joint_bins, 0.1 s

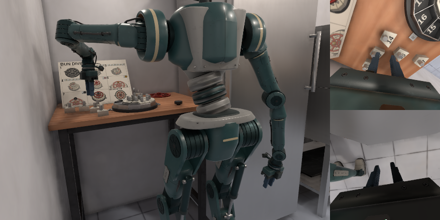R joints -8 29 -57 21 16 16 -138, 77 -428 443, 24 2 -97, 7 -100 0, 30. L joints 103 58 -117 80 -82 79 -49, 503 419 973, -3 4 -100, -93 -37 1, 30. Torso joints 440. Base. Camera -743 468 1131, 91 -35 -22, -36 -93 -4

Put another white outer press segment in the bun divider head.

128 128 128 127 128 128 128 70 124 126 129 118 131 126 119 69 128 128 128 128
